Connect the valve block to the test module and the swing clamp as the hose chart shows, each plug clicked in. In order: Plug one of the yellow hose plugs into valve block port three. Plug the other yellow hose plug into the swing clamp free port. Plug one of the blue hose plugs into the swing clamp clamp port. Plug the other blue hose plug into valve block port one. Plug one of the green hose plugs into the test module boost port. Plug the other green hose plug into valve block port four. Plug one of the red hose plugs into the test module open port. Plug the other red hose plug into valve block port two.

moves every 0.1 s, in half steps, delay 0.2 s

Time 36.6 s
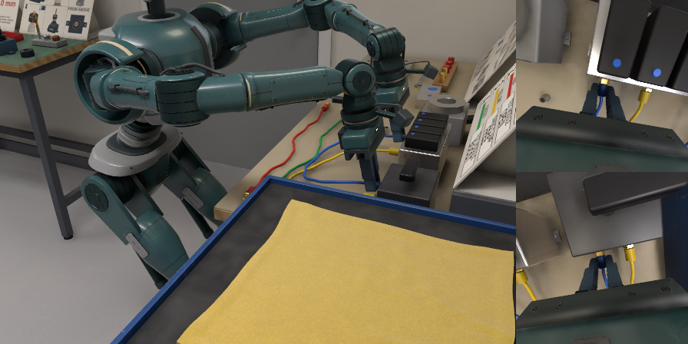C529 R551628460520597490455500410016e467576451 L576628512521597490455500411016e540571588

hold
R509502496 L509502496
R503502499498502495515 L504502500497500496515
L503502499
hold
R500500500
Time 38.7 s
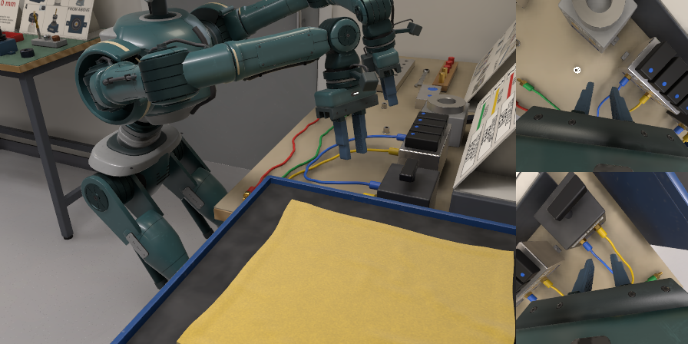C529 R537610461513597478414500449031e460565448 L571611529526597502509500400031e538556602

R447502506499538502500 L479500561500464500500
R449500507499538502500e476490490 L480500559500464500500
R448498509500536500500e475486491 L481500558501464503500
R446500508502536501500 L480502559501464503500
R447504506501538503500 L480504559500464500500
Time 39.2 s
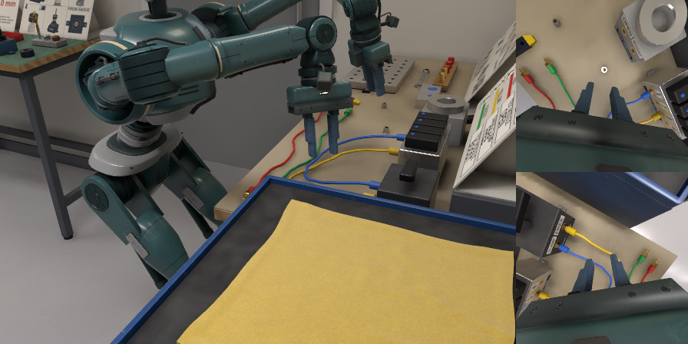C529 R523610463505597474402500481031e453562445 L566611545524597510541500409031e537553614

R450508505499538502500 L480506559500464500500
R453516507500536500500 L480514555502464501500
R456522506500536500500 L482520551502464501500e493498535
R456528506502538501500 L482528551500464500500
R458530507501538503500 L483530550500466500500
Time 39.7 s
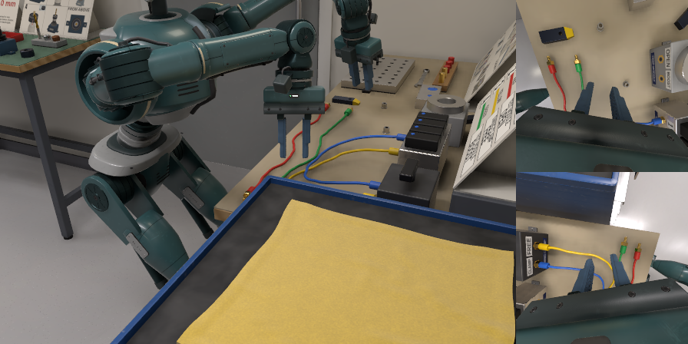C529 R510613465496597474401500515031e447563442 L561614561519597518569500428031e536552625

R460530506499536502500 L484532548500468500500
R463528505500532500500 L485528542500470500500
R470522505500524500500 L487522534502476501500
R480514503500516500500 L491514522502484501500
hold
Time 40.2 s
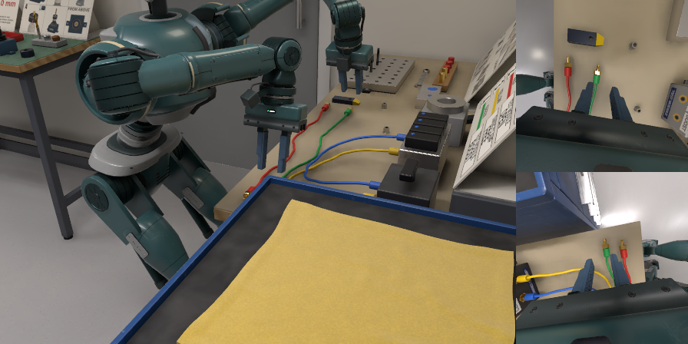C529 R500620466489597477410500543031e444565440 L557620572514597522586500448031e535555633

R497502501 L498502504500498500500
L500500500
hold
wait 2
R501520498 L500522500
R503542499 L500544500
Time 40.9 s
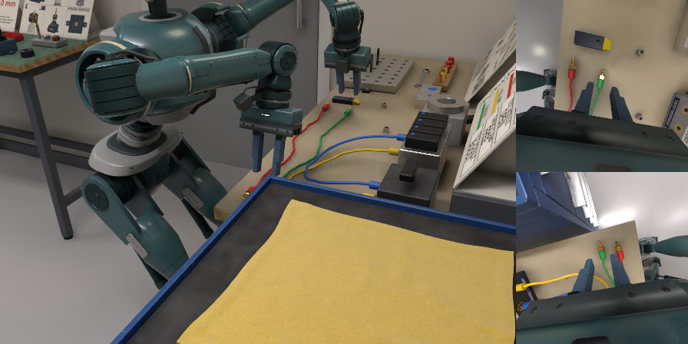C529 R499621466488597477412500547031e443566439 L556622574512596523588500453031e535556635

R504560497 L500560500e510516494
R501566498 L497566501497500501500
R498552499 L498552499
R500534500e504508500 L500534500
R500514500 L500516500
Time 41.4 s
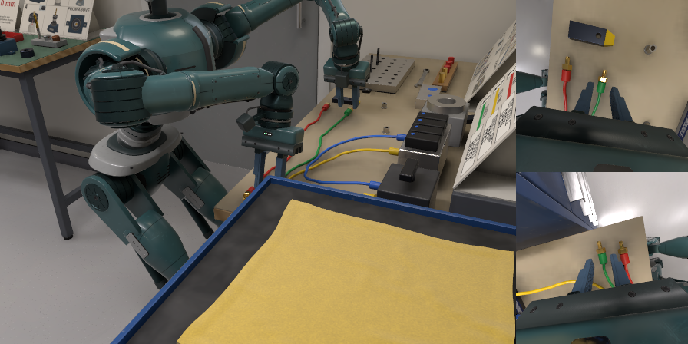C529 R499634466488597477412500547031e444572438 L556635574512597523588500453031e537561633

hold
hold
R500502500501500503469 L500502500500500500470
hold
hold
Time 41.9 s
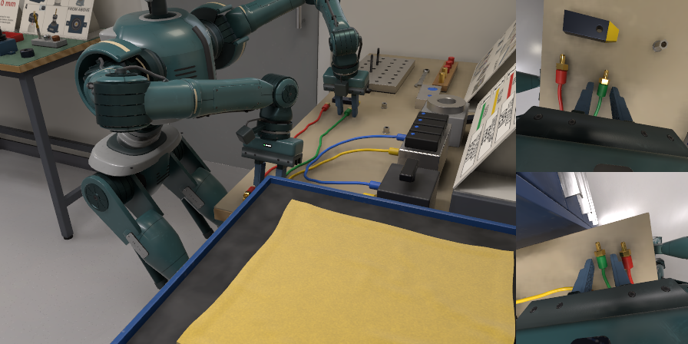C529 R499637466488597477412500547030e445571438 L556637574512597522588500453030e538561633

hold
hold
hold
R501484503500492500500 L501484498500508500500
R504462505500484500500 L500462496500514500500
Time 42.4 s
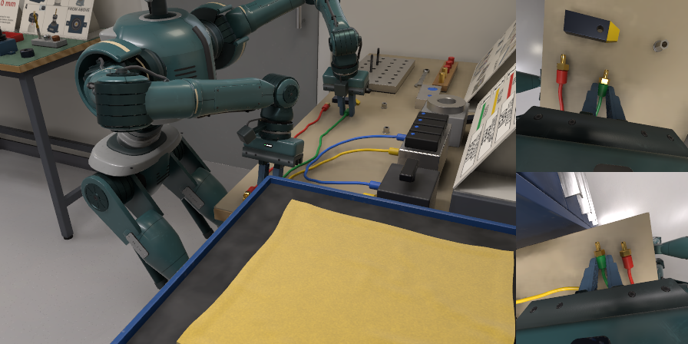C529 R499637466488597477412500547016e445571438 L555637574512597522588500453016e538561633

R511436508500476500500 L500440491500524500500
R517426511500470500500 L502430488500530500500
R525426513500464500500 L507434488500534500500e486472504
R531428514500462500500 L509438487500536500500
R535438516500462500500 L510444485500536500500
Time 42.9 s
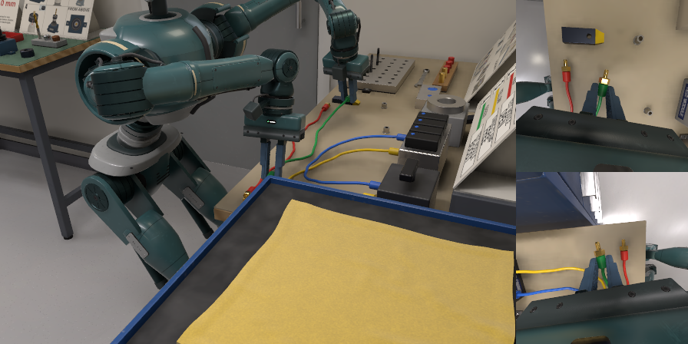C529 R502623468492597475404500528016e445567439 L556625572516597519577500437016e536558635

R542446520500462500500 L514446482500538500500
R550464524500462500500 L517456477500538500500
R561482530500462500500e541486529 L523468469500536500500
R566496533501462498500e547492531 L528486460500536500500
R571498537501462498500e548496532 L534496452500536500500
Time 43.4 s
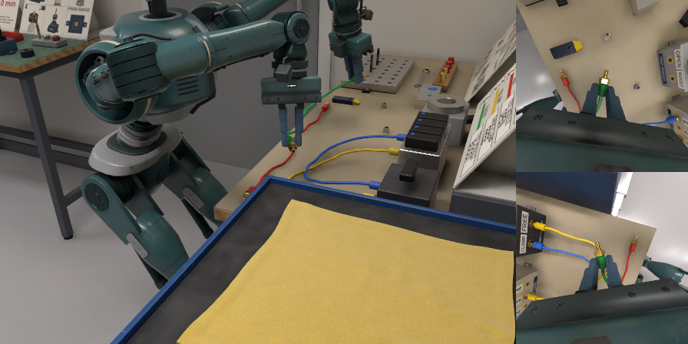C529 R515609474502597474401499489016e453560446 L560610566522597512548500412016e534553634

R571500537501462498500 L535500451500536500500
R571502537501462498500 L535500451500538500500
R570502535501462498500 L536500449499538497500
R571500537501462498500 L535500451499536497500
R571500537498462499500 L532504452500536500500e508506463
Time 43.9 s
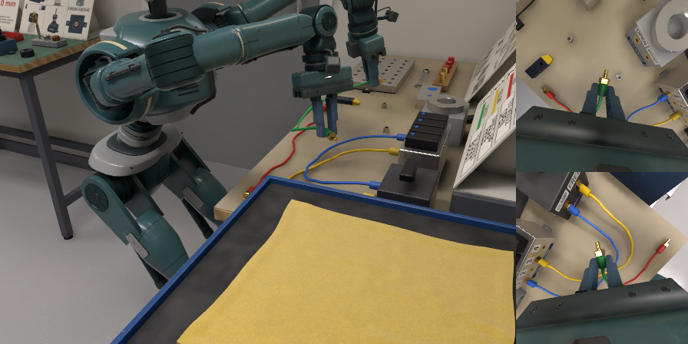C529 R534609484511597477410499456016e466561455 L569610553525597504516500401016e537555624

R569502536498462499500 L531508458500536500500
R563508531501464498500 L526520468500534500500
R555518524501464498500 L520530479500534500500
R541534513501466498500 L514540487500532500500
R528548503501466498500 L514544491500530500500
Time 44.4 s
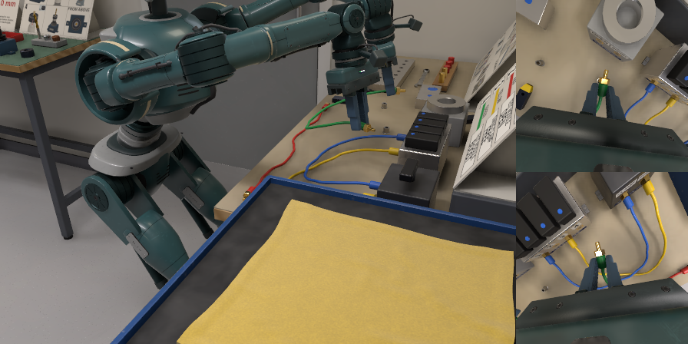C529 R551611492518597482431499428016e477564465 L577614543524597496483500401016e540559617

R521558495501468498500 L514546491500530500500
R517558493500472500500 L513546493498528499500
R514550494500478500500 L510542494498520499500e507518499
R512538495498486499500 L510536494500512500500
R507524495 L506520497
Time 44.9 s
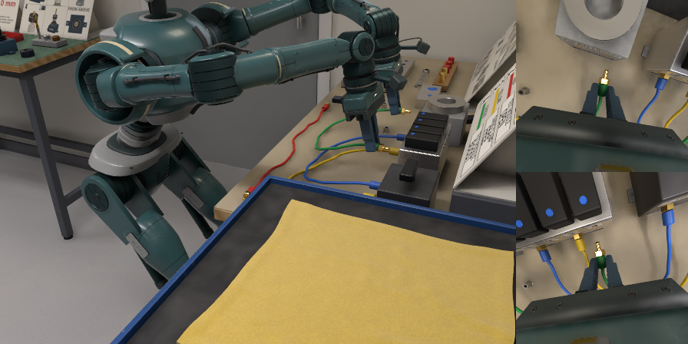C529 R557625492522597488453500412016e479572464 L580626540523597489459500409016e542566618

R503510499500498500500 L503508499500502500500
hold
hold
R503496490 L510500503
R509494482 L519500503502502501500
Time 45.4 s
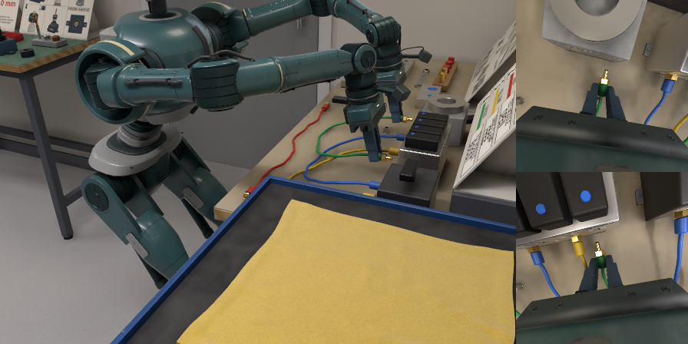C529 R558628491523597488456500410016e479574464 L581629540522597489456500410016e543567617

R514496482 L522500500
R515500490 L520500497
R515500490 L519500494
R515500492 L518500491
R516500491 L516500491
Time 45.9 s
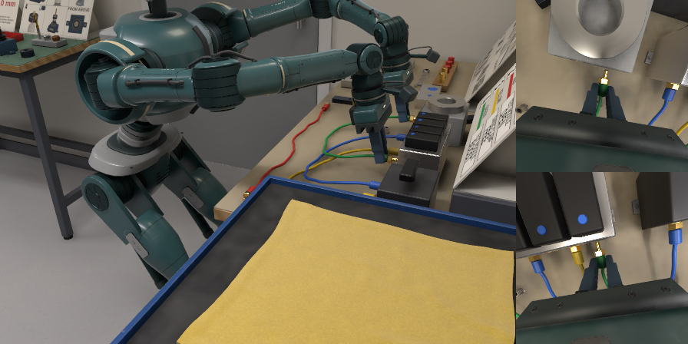C529 R561628488522597489456500410016e480575465 L586629540522597489455500411016e543568615

R519498490 L519500490
R523500487499500497500 L522502489
R523500487 L523502490
R523500487
L518502491
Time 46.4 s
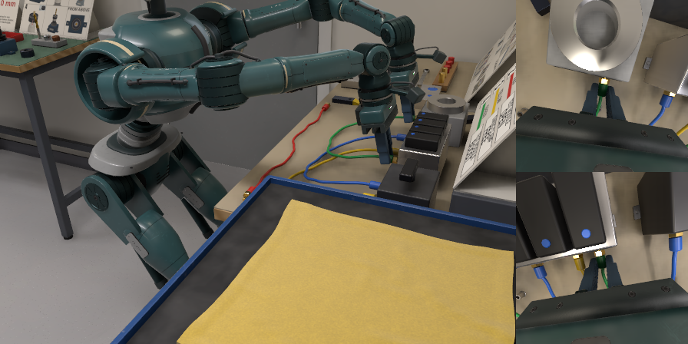C529 R563628487521597489456499410016e482576468 L588628538520597490455501411016e543570611

hold
hold
R507500495 L507502495
R501500498500500496516 L503502499496500498515
L501502498
hold
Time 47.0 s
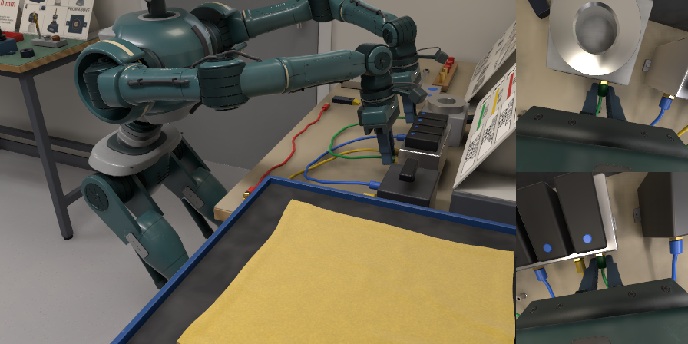C529 R564628486522597489456500410016e482575467 L589628538521597490455500411016e544569611

hold
hold
L500500500
hold
hold
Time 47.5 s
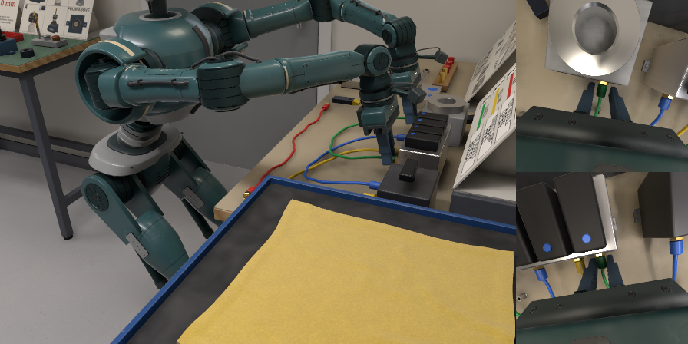C529 R564628486523597489456500410027e482575466 L589629538521597489455500411031e544570612

R500496500498502499500 L500496500
R500482500500508500500 L502482501500494500500
R497464501500514500500 L501462503500486500500e493476496
R488448498500520500500 L494448508500476500500e489466499
R476442494500528500500 L485442515500470500500
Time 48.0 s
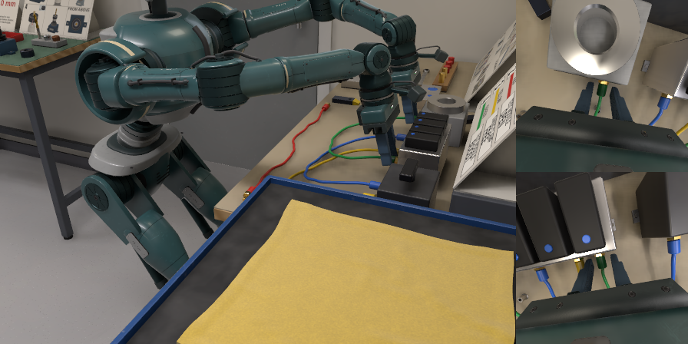C529 R564625486522597488452500412032e482573467 L589626538521597489458499409031e543567612

R463444492500532500500 L477446522500466500500
R455452490500536500500 L473454526500464500500
R447466488502536501500 L467466532501462498500
R441478487501536503500 L463476537501462498500
R434490488499536502500e464478470 L459488539500464500500e487478534
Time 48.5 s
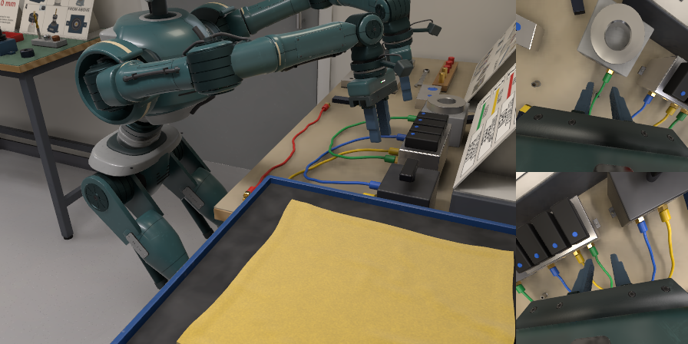C529 R555611484519597482430500429032e476565463 L584612543524597496487500401031e540559616

R431498489500536500500 L456496540499464502500e487480534
R431500486502536501500 L454498544500462500500
R431500486501536503500 L454500544500464500500
R430502488501536503500 L454502544500464500500
R430500488500534500500 L453502543501464503500
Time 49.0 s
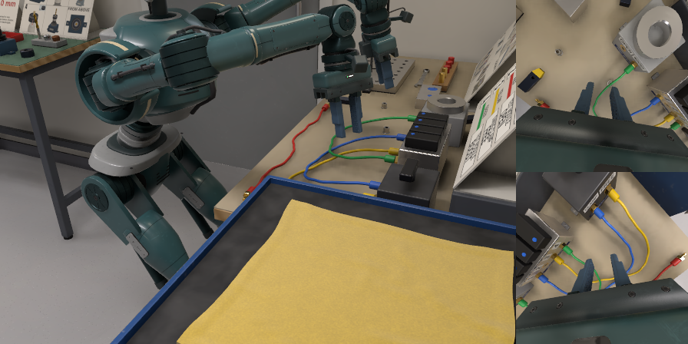C529 R538609481512597477410501456032e466561455 L573610555525597505521500402031e537554626

R429500485500536500500 L453500543501462503500
R431502486501536503500 L453500543500462500500e484486530
R431504489501536503500 L453504543500462500500
R431508489501536503500 L453508541500462500500
R434516488499536502500 L456516540502464501500
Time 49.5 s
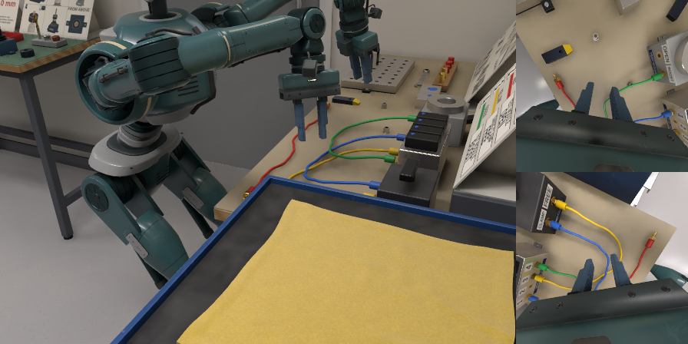C529 R519609477504597475401501487032e455560447 L560610566522597513553499415031e533552635

R438522490500536500500 L458522537502464501500
R436528489500536500500 L458530537500462500500
R438532490501536503500 L460534538500462500500
R444534491501534503500e465508484 L463532535499466502500e492506523
R448532491499532502500 L465530531501468503500
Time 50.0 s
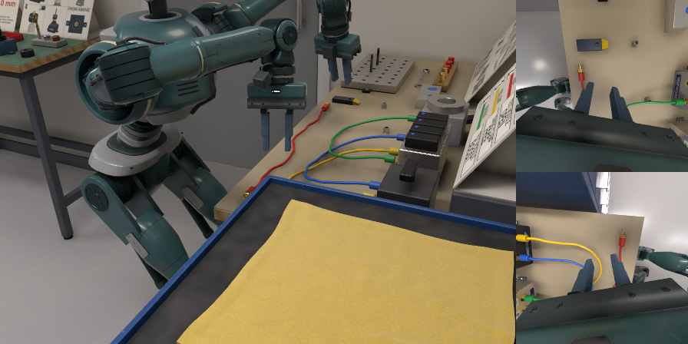C529 R501615475496597475402501521032e445563441 L549616577516597520579499438031e531554642

R460522495500524500500 L472522524500476500500
R474516498500514500500 L481516515500484500500
R487508500500508500500 L492508507
hold
R500500500
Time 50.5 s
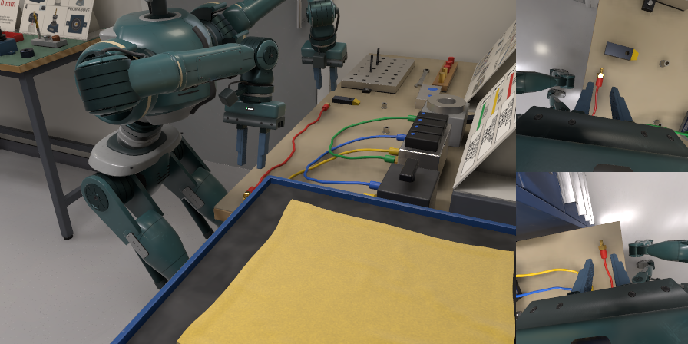C529 R491621473490597476409501541032e439565438 L541622584511597523591500458031e530555646

hold
R501504498 L500504500
R503520499 L500522500
R503540499501498503500 L499542502
R503558499 L501558503
R503564499 L502564501500498500500
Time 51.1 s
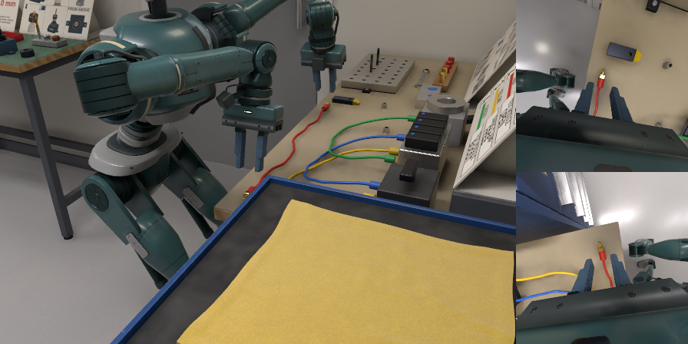C529 R491624473490597477409500542032e440567438 L541625584511597523590500457031e531557645

R500552500 L500550500
R500534500 L500532500
R500514500 L500514500
R500504500
hold
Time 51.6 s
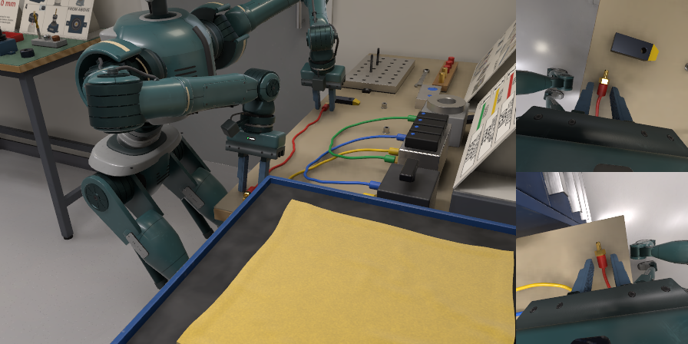C529 R491637473489597477409499541032e442572437 L541637584511597524591500458031e534561644

hold
R500502500500500500469 L500504500500500500470
hold
hold
hold
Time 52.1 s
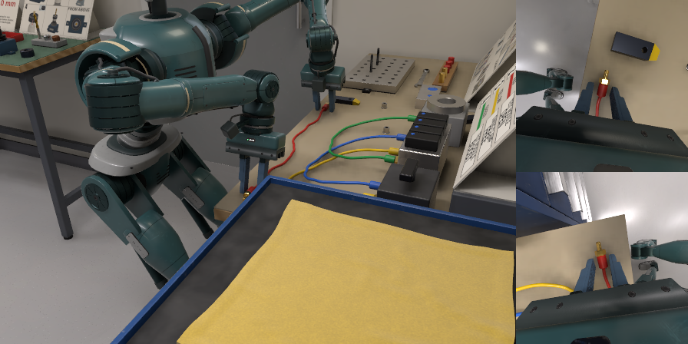C529 R491637473490597477409500541017e442572437 L541637584510597524591501458022e534562644

hold
hold
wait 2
R501484503499494502500 L504484497501508498500e495486502
R504462505501486503500 L503462495501516498500e489478503
R513436509500476500500 L502438492500524500500e485474508
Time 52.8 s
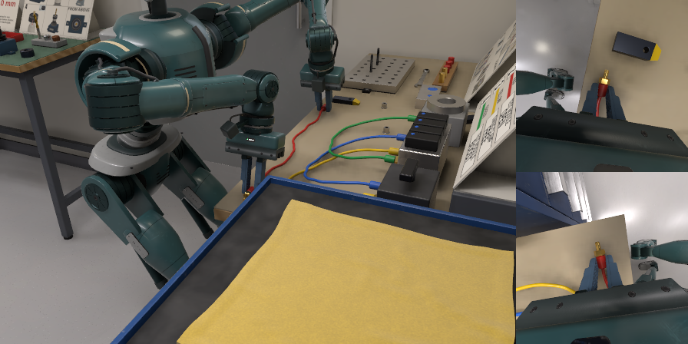C529 R491636473489597476408499540016e442571437 L541636584511597523590500456016e533561644

R522422514500470500500 L507426488500530500500
R535418519500466500500e518456521 L516426486500536500500
R542422522500464500500 L522432484500538500500
R551432527500464500500 L525436482500538500500
R560446532501464498500 L528444481500538500500
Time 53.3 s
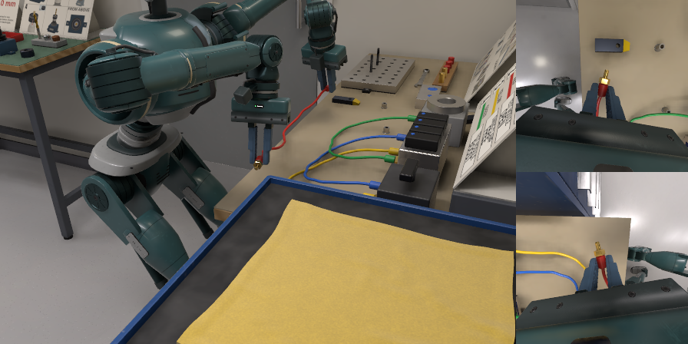C529 R497618476495597475401499517016e444564440 L544620581517597520576500435016e530556645

R572468536501462498500 L538460475500538500500
R580486542501462498500 L548476469500538500500
R585498545500464500500 L556490462500538500500
R587502546500464500500 L558498458500538500500e514500469
R587502546501464498500 L560500459500538500500e515500467
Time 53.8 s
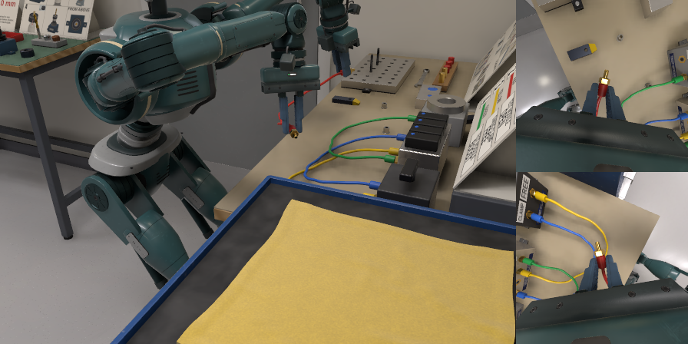C529 R517608487504597475402499479016e460559451 L555609573522597512545500411016e531554641

R584502547501462498500 L560500459500538500500e515504467
R586500548501462498500 L561500458498538499500
R586502548501464498500 L561500458499538497500
R587500546500464496500e548506559 L558500458501538498500
R585502545499462497500e542508561 L555504459500538500500
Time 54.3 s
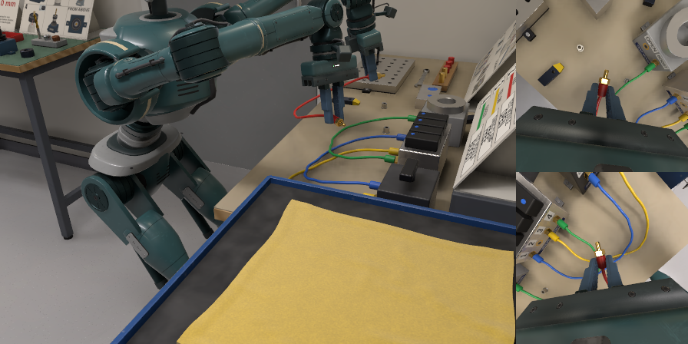C529 R540608499512597478415499447016e476561465 L571609561525597503512500401016e535555632

R581504543499462497500e542512563 L550512465500538500500
R575512537501464498500 L541526474500536500500
R559532525501466498500 L527540483500534500500
R543552509501468498500 L520550488498532499500
R530566498501470498500 L516554491498530499500
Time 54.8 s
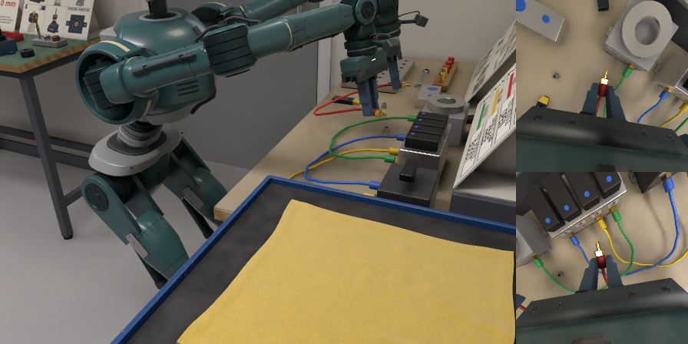C529 R560612510519597484437499422016e486565481 L583614553524597495478501402016e539560625

R522568493501472498500 L514554491500528500500
R515558492500480500500 L514548491500522500500
R513542493500488500500 L510540494500514500500e506514494
R508522497 L506524497
L501508498501502498500
